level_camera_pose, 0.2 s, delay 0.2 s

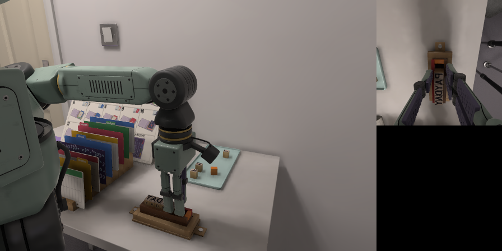R -21 320 432, 2 100 4, -39 4 -92, 27. Base. Camera 387, 0 33 94, 100 0 0
R495580358502600504461504408027 B500500500

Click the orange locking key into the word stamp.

R497570362504600507458508410027
